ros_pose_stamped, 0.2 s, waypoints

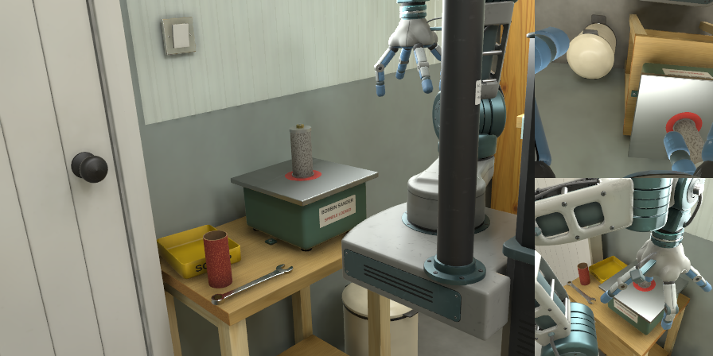R 308 -245 364, 0 0 -100, 64 77 0, 129, tips 0 -73 157, 124 0 138, 0 75 157, -124 0 138. Camera -452 820 566, 75 -59 -30, -64 -77 -8
pose: {position: {x: 0.3080, y: -0.2454, z: 0.3638}, orientation: {x: -0.338, y: -0.941, z: -0.001, w: 0.000}}
gripper: {position: 0.1287}
thumb: {thumb_x: 0.0000, thumb_y: -0.0728, thumb_z: 0.1572}
index: {index_x: 0.1243, index_y: 0.0000, index_z: 0.1377}
middle: {middle_x: 0.0000, middle_y: 0.0749, middle_z: 0.1574}
ring: {ring_x: -0.1243, ring_y: 0.0000, ring_z: 0.1378}

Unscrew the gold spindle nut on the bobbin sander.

pose: {position: {x: 0.3329, y: -0.2251, z: 0.3597}, orientation: {x: -0.519, y: -0.855, z: -0.001, w: 0.000}}
gripper: {position: 0.1061}
thumb: {thumb_x: 0.0000, thumb_y: -0.0598, thumb_z: 0.1572}
index: {index_x: 0.1243, index_y: 0.0000, index_z: 0.1376}
middle: {middle_x: 0.0000, middle_y: 0.0629, middle_z: 0.1574}
ring: {ring_x: -0.1243, ring_y: 0.0000, ring_z: 0.1376}
